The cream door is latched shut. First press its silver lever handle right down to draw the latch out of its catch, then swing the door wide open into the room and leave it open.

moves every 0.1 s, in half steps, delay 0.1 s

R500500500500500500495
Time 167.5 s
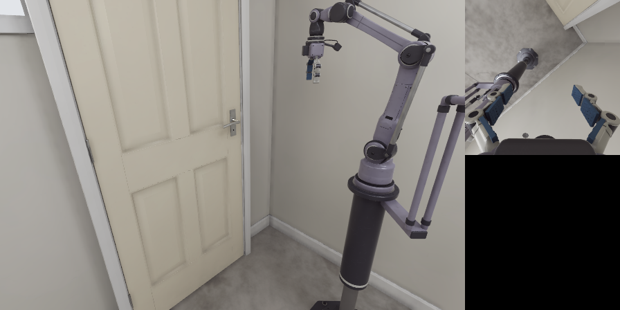C523 R583530516500600500505500600106

R491506504503496503500
R477514511509492506491
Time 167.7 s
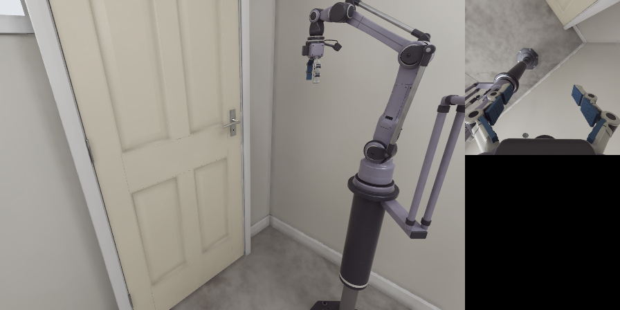C523 R582530516500600501504499600101

R452528522517486508500
R427544532524480512495
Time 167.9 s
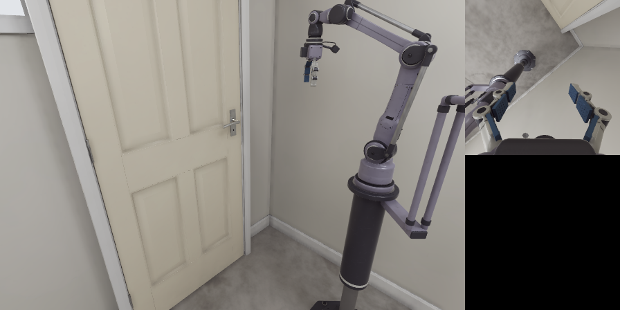C523 R578533518497600507499493600097

R413552539527476515500
R410554543529476517495
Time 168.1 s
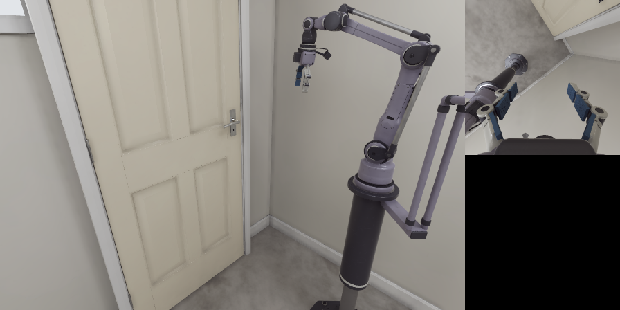C523 R568539523491598516491483598092

R410554543529476517500
R410554543527476517495
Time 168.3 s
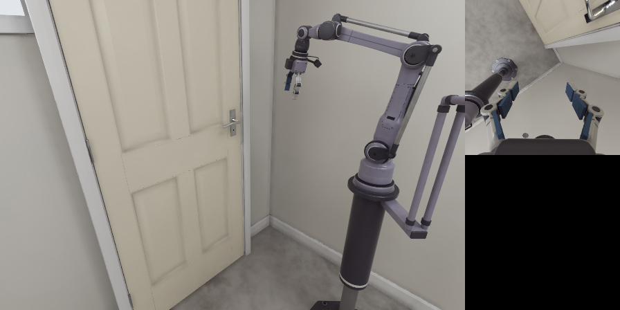C523 R559545527483595526484472595088

R408554542527474517500
R408554542529474517496
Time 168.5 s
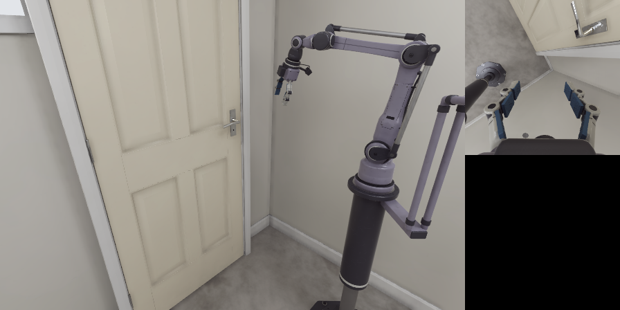C523 R549551532475591533477462589083

R408554542529476517500
R410554543529476517495
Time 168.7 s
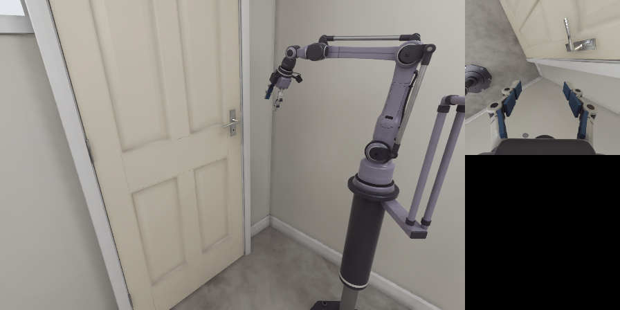C523 R539557536467586539472451582079

R410554543529476517500
R410554543529474517495
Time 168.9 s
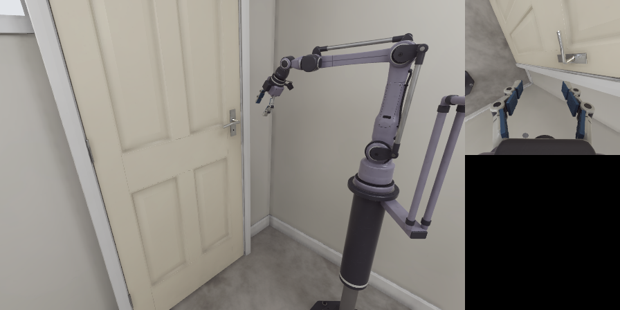C523 R529562541458579545468441574074

R409554545529474517500
R411554545529476517500
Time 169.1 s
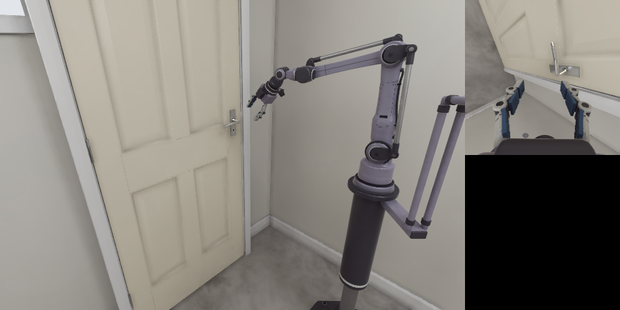C523 R520568546449571548465431564070

R416550542527476517500
R427546538527476515500
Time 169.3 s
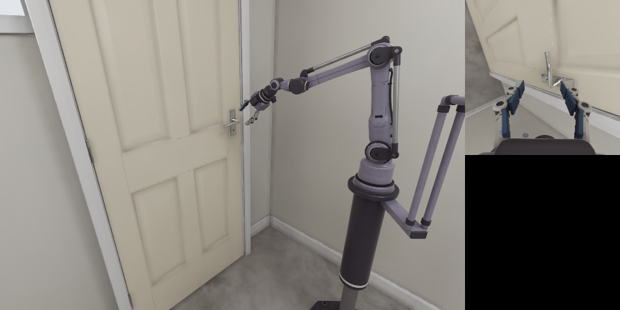C523 R510574550440563550464423553070

R446536530522482511500
R466522523514488509500
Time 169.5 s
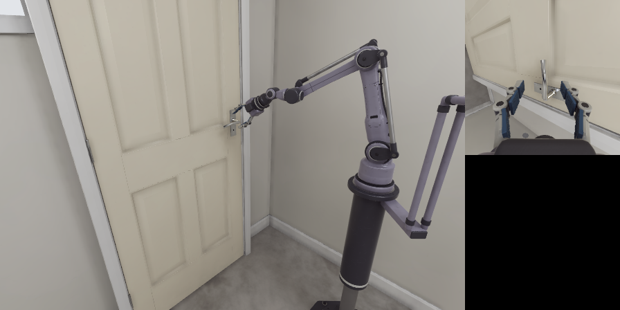C523 R504578554434555551464417543070

R482512514507492506500
hold
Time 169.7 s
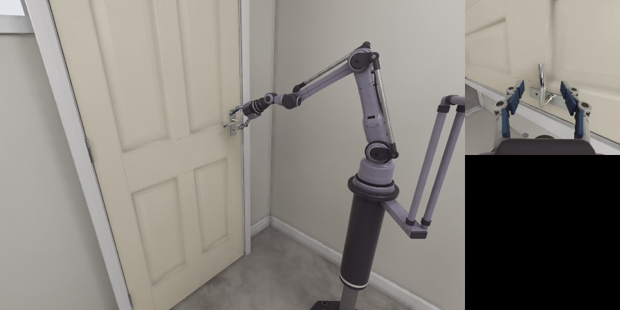C523 R502579555431552550465415539070

hold
R498502501500500500490
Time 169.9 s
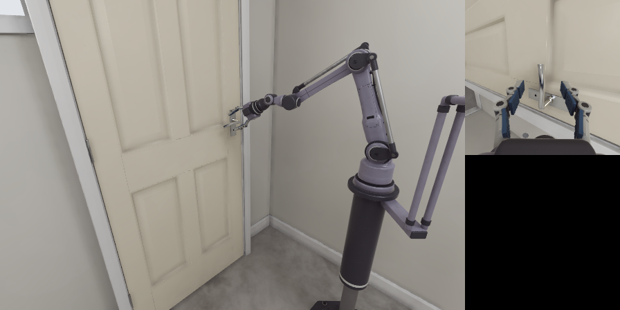C523 R502579555431552550465415539070

R479516510
R459530519500500500480
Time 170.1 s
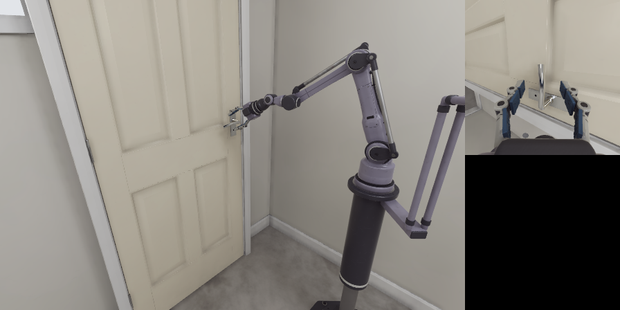C523 R500581556431552550465415539060

R449536523
R453534524500500500480
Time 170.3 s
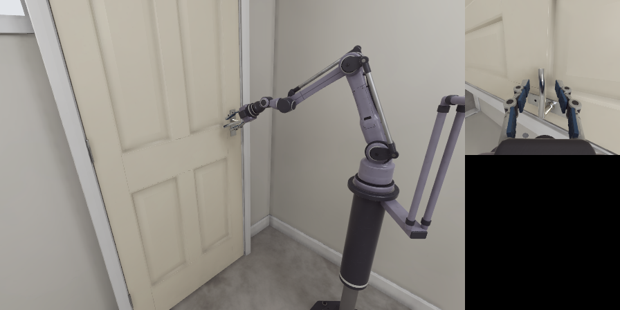C523 R494585559431552550465415539048

R464526520
R478516515
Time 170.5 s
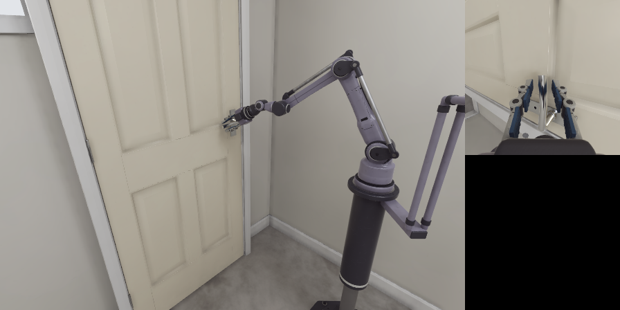C523 R490588561431552550465415539030

R490508508
hold
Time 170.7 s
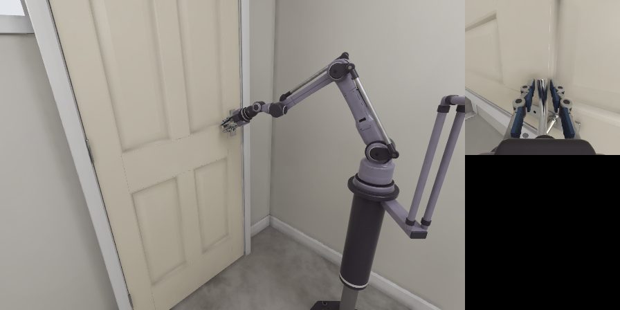C523 R489589562431552550465415539030

hold
R500500500500500500470
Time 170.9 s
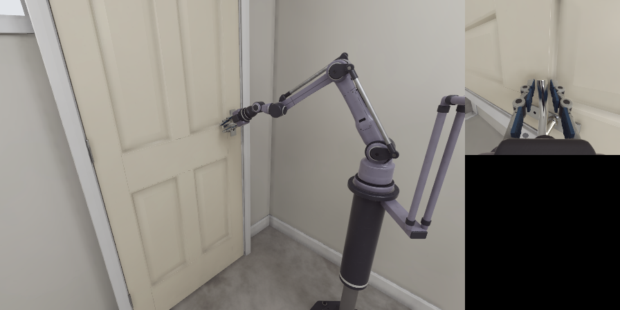C523 R489589562431552550465415539030

hold
hold
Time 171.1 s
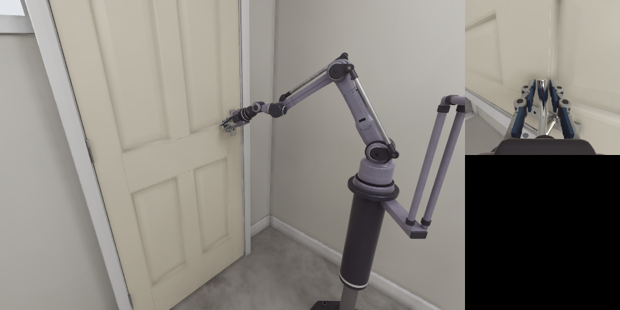C523 R489589563431552550464415539015

hold
R500500500
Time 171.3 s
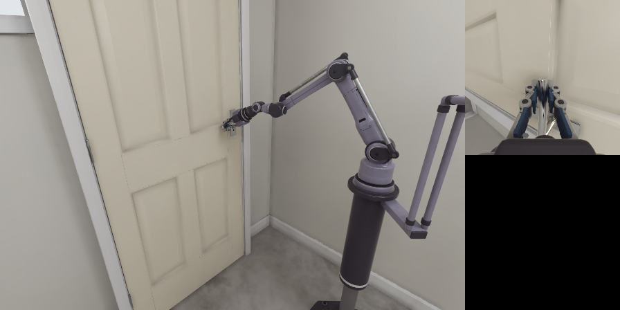C523 R489589562431552550464415538014

hold
hold
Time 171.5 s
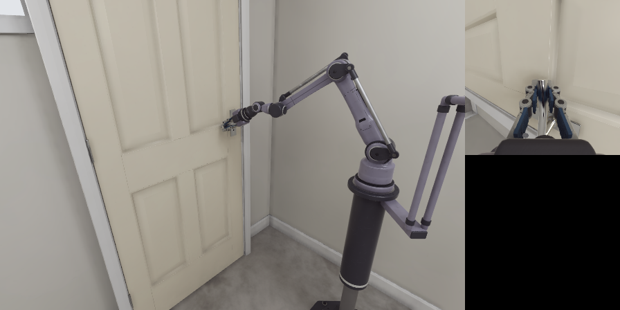C523 R489589562431552550464415539014

R500510500506500493500
R501522502514500485500
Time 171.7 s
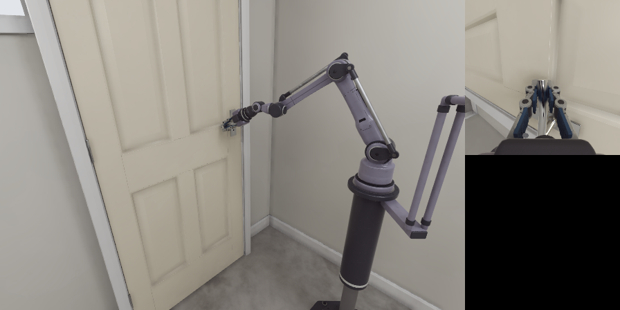C523 R489589562432552551463415537014

R505536503522500474500
R509544506528500470500
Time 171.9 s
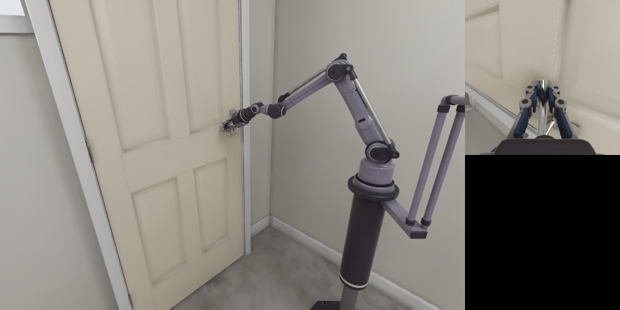C523 R489592563437554556455416530014

R512548511531500466500
R515550514531500464500
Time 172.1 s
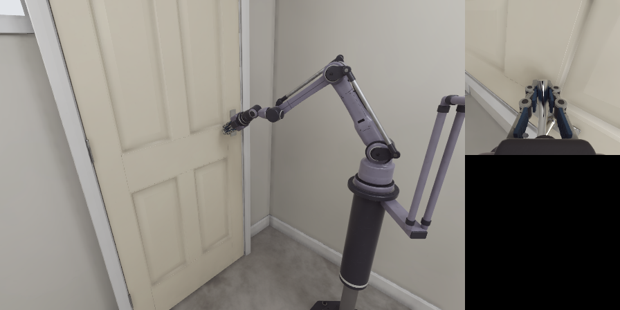C523 R490596564443554562445419520014

R519548517529500466500
R521544517526502467500
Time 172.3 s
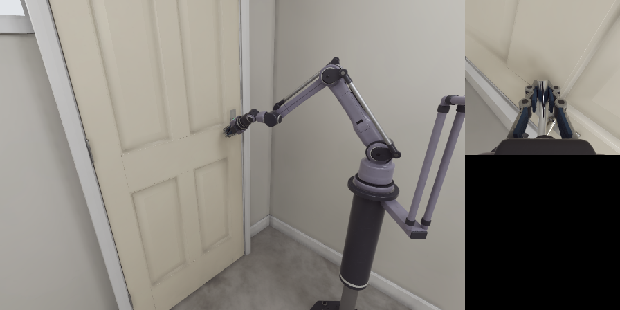C523 R492600565450553568435424511013

R521538517523502472500
R521530515518502477500
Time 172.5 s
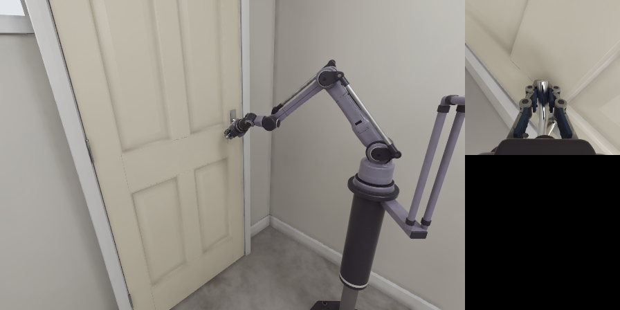C523 R493602566455552573428431505011

R521524509509504488500
R521516497
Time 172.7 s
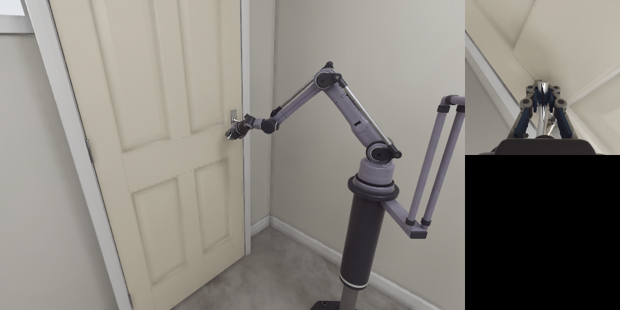C523 R494604566459551576424435502010

R531514481500508500500
R542512463498512501500
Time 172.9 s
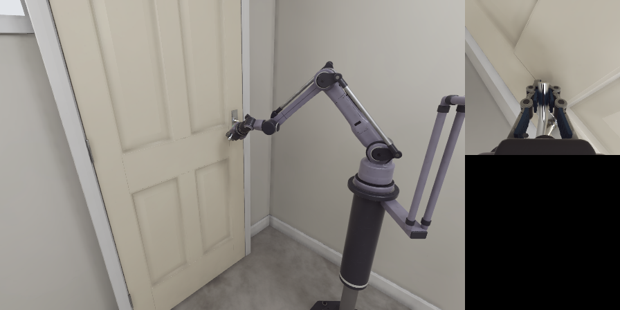C523 R496604564460551577424435503010

R551508438494516507500
R556502419489518512500
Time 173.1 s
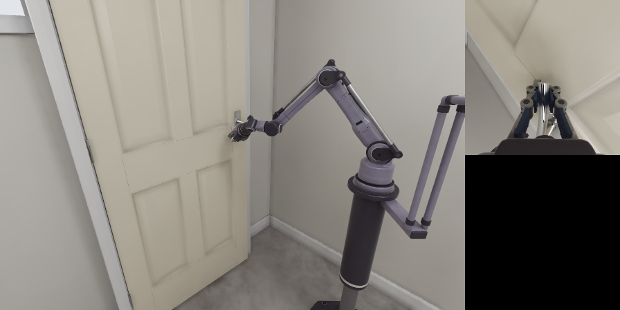C523 R501603558463551578425434508010

R554494402483520521500
R549488394481522528500
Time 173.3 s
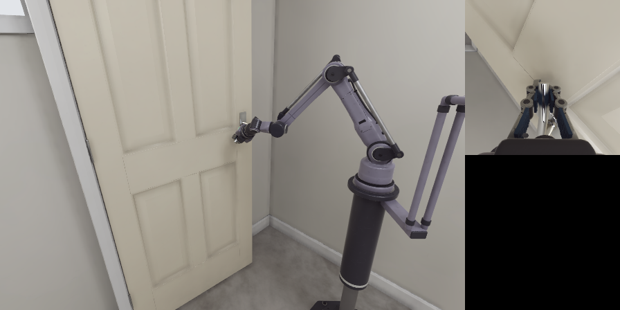C523 R506602547465553577430430516010

R544484391481522530500
R541480388480522532500
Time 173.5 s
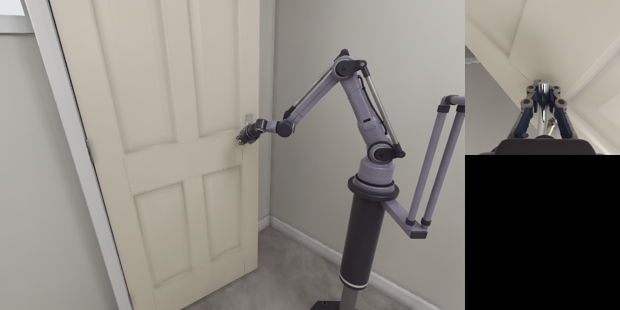C523 R510599535465554577440424527010

R534476389482522535500
R532474388484522535500
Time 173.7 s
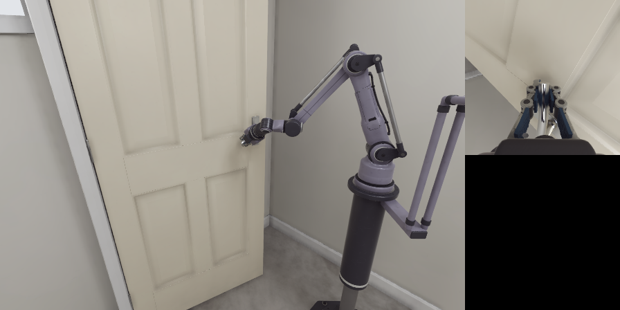C523 R514596523464555576453420536010

R530474390486520534500
R527474391486520532500
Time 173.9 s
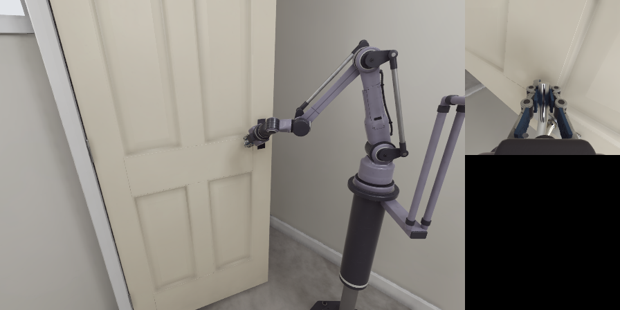C523 R517593511463554575466417544010

R524478399490518526500
R521486408495518519500
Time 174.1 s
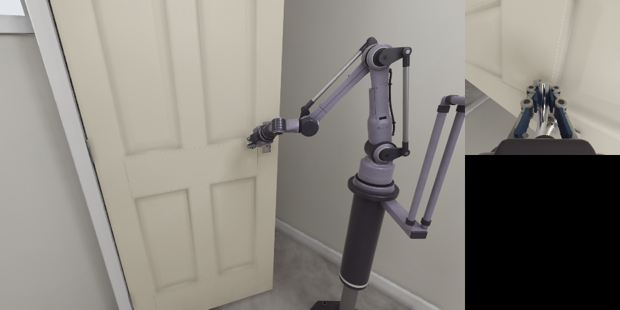C523 R519590500463554576479416549010

R515494426498514510500
R511496443499512504500
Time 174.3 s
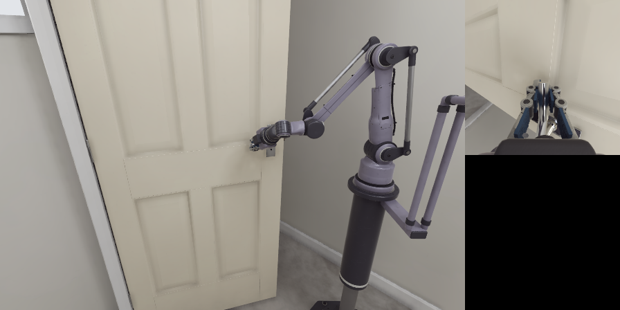C523 R521590491465553577484415551010

R509496463500508502500
R505496477500506502536
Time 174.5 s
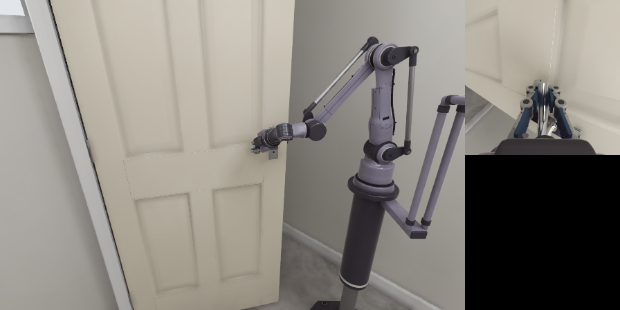C523 R521590486467553578486415551010

hold
R500500498
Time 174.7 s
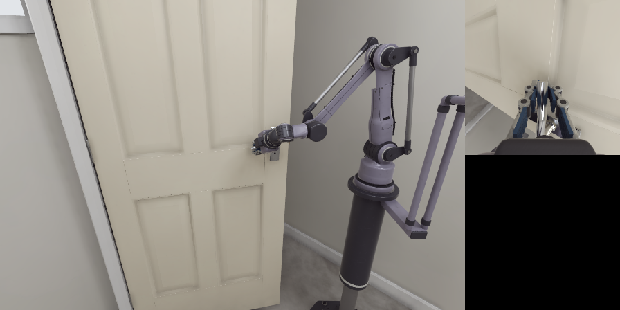C523 R522589485468553579487415551038

R500500498500500500500
R500500498
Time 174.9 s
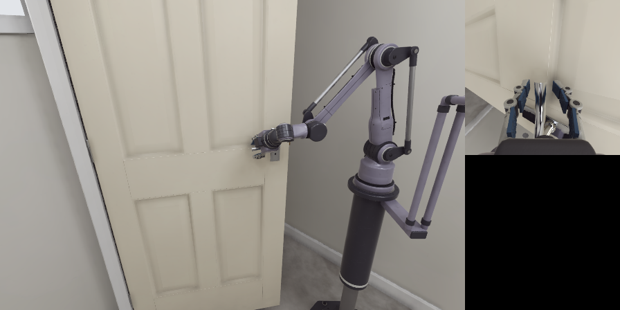C523 R522590485468553579487415551049

hold
hold
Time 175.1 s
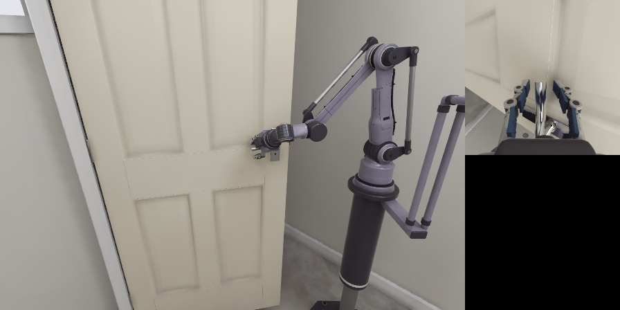C523 R522590485468553579487415551049

R509484478487494495500
R521466454474488490500
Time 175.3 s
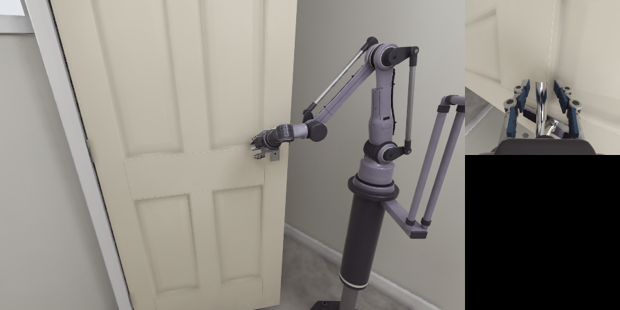C523 R522588483468556576485417554050

R542450442467484484500
R559440448463480481483
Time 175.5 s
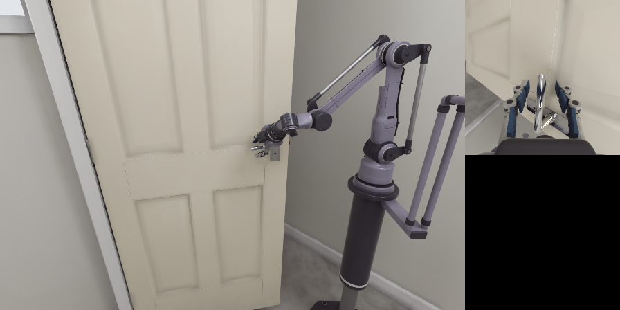C523 R526583477467567567477426563050

R578440473462480479500
R594448501460482478466
